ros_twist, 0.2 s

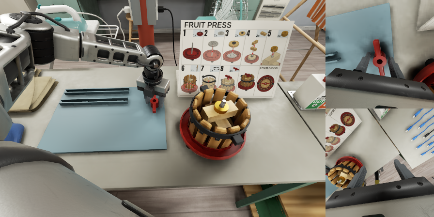R 560 -273 301, 0 0 -100, 0 -100 0, 80. L 474 246 30, 0 0 -100, 8 -100 0, 50. Base. Head 26 52. Camera 108 33 523, 56 27 -78, 43 -90 0

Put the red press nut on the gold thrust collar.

right_twist: {linear: {x: 0.000, y: 0.000, z: 0.000}, angular: {x: 0.00, y: 0.00, z: 0.00}}
right_gripper: {position: 0.080}
left_twist: {linear: {x: -0.001, y: 0.002, z: -0.001}, angular: {x: 0.02, y: 0.01, z: 0.00}}
left_gripper: {position: 0.050}
cmd_vel: {linear: {x: 0.000, y: 0.000}, angular: {z: 0.00}}
head: {pan: 0.00, tilt: 0.00}
